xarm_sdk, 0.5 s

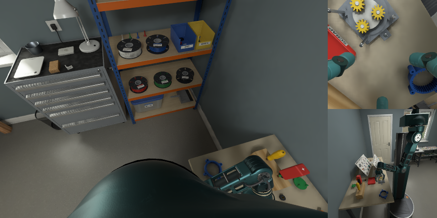R 67 -358 133, -1 -1 -100, 93 38 -1, 86, tips 0 -52 152, 44 25 153, -44 25 153. Base. Camera 100 -17 856, 55 -13 -82, -23 -97 0
arm.set_servo_cartesian([67.2, -357.6, 132.8, -179.5, 0.2, 112.2])
arm.set_gripper_position(492)
arm.move_thumb(0.0, -51.7, 152.5)
arm.move_index(43.9, 25.4, 152.6)
arm.move_middle(-44.1, 25.5, 152.6)
base.move(0.0, 0.0, 0.0)

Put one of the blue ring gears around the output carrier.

arm.set_servo_cartesian([149.7, -342.2, 107.7, -180.0, 0.5, 132.6])
arm.set_gripper_position(599)
arm.move_thumb(0.0, -59.9, 152.4)
arm.move_index(52.7, 30.2, 152.4)
arm.move_middle(-52.5, 30.1, 152.4)
base.move(0.1, 0.0, 0.0)
